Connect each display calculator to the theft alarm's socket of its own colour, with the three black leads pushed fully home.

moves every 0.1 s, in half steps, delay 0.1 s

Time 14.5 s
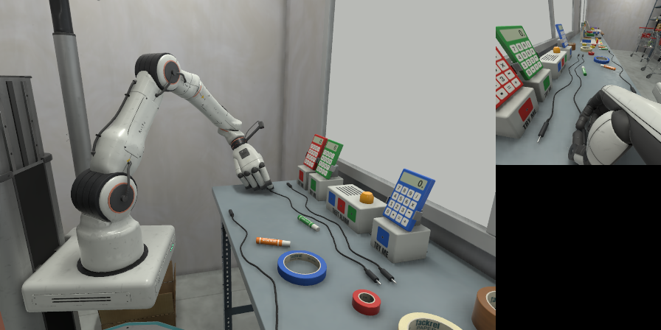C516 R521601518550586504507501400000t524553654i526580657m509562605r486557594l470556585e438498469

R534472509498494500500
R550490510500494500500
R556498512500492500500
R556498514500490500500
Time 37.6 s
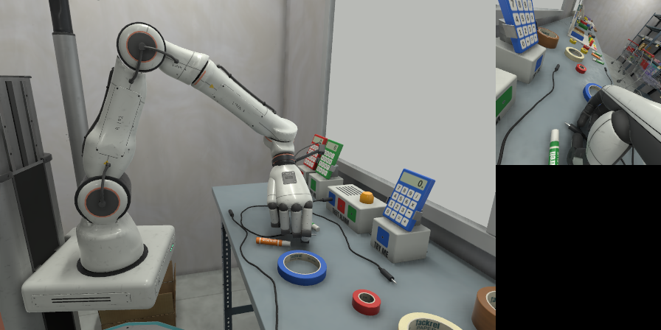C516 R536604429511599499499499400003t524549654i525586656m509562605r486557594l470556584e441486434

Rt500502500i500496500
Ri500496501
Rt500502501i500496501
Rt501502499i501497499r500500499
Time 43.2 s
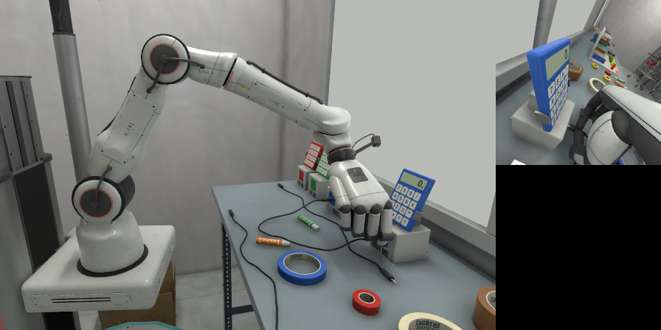C516 R571594406512599502516500401000t524555653i526579655m509564589r485561579l469560572e456493428

R510498504500508500500
R510496504500508500500
R510496504500508500500
R514496506500506500500
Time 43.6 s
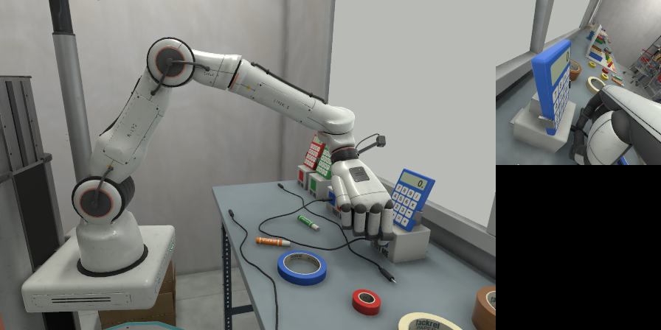C516 R572594407512599501510500400000t523555653i526579655m509564589r485561579l469560572e459494429

R514496506500506500500
R514494506500504500500
R510494504500502498500
hold
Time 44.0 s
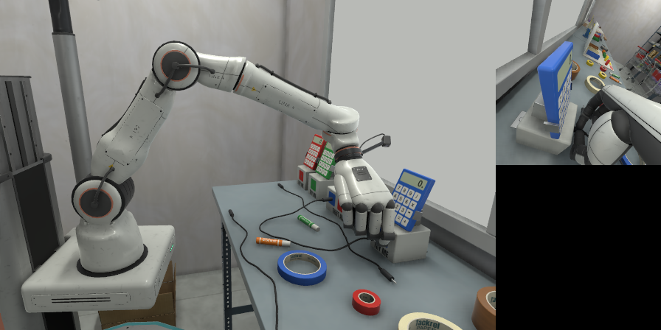C516 R573594407512599501505500400000t522555653i526580656m509564589r485561579l469560572e462496429

R508494504
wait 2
R504496502500492500500
R500498498500486500500
R496498496498486500500
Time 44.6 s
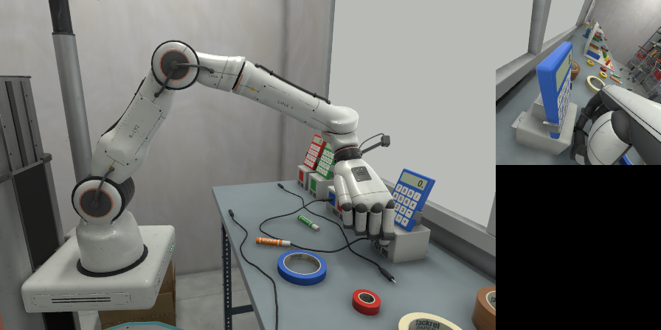C516 R573594407513599501507500400000t522555653i526579656m509564589r485561579l469560572e461495429

R494498496498490500500
R494498498500494502500
hold
Rt504523487
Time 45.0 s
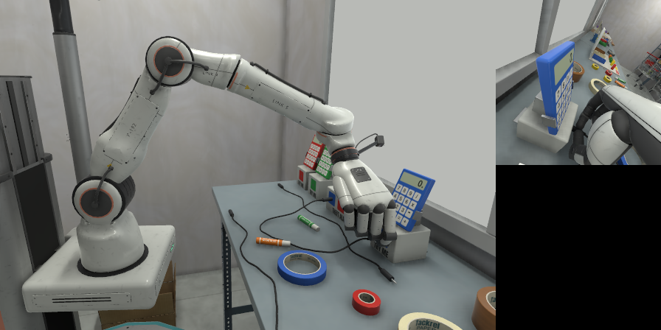C516 R573594407512599502516500401000t524555653i526579656m509564589r485561579l469560572e458494428

hold
Rt502517491i503483490
R498498498t501506497i501494497
R500498500t500499500i498500500
Rt499498500i494501500
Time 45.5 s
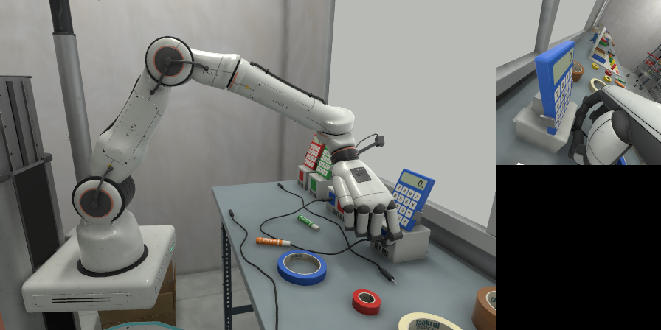C516 R573594407512599502515500401000t525554654i530579656m509564589r485561579l469560572e459494428

Rt500498500i498502500
Rt500498500i499503500
R496498498t500495500i499505500m500499503r500499502l500499502
R494486498t500495500i499506500m500499508
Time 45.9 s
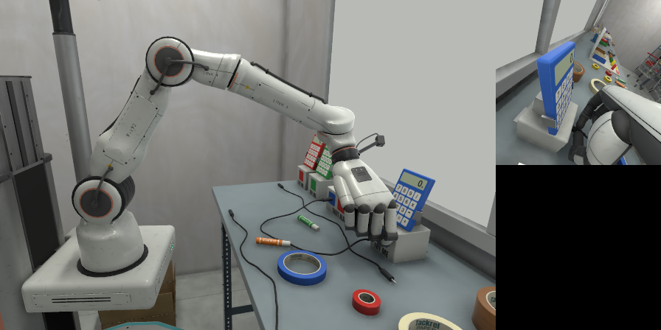C516 R573594407512599502515500401000t524552654i526581656m509564589r485561579l469560572e459494428

R488472500t500496501i499504500m500497511r500497508l500498506
R477454517500492500500m500498510r500498505l502497508
R465446537500482500500m500500503r501496506l501498505
R464454559500472500500m500500503r501497505l501500502
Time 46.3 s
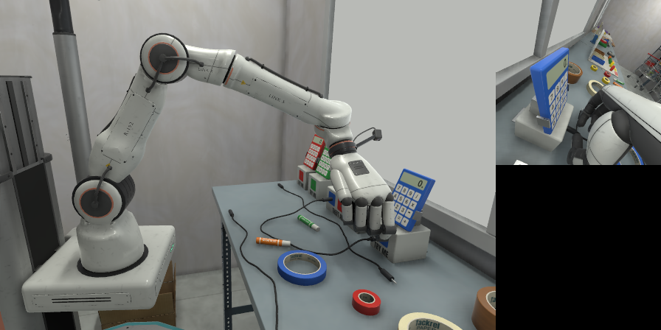C516 R569587409512599502520500402006t524547654i525587656m509561600r486558586l469556579e450490429

R466472573500466500500m500500503l500500502
R471484581500464502500i500499500m500500503r500500503
R471488581500464502500m500501503r500501502l500500502
R471490581500464500500l501500502
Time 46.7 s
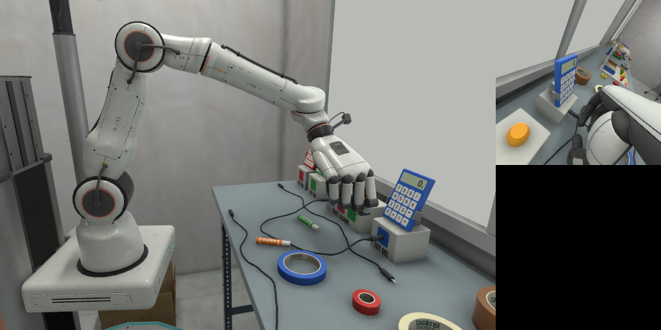C516 R562582426511599504544499410006t524547655i525587656m509561603r486555591l469556582e439485430

R471492581502464500500m500501502r500501502
R471494581502464502500
R471496583502462502500r499501501l500499501
R473496583502462500500l500499501
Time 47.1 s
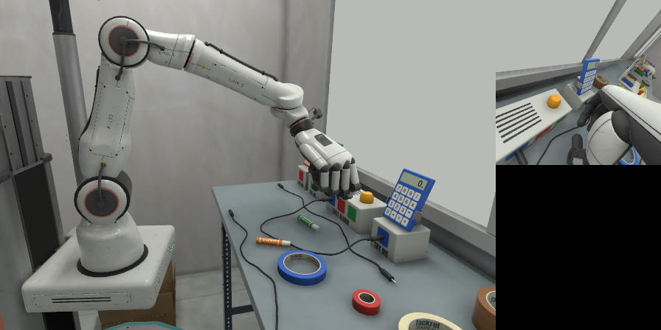C516 R557580442509599506564499424006t524547655i525587656m509562605r486556593l470556583e432484430

R473498583502464500500
R471498583502464500500
R471500581502464502500
R473500581502462502500
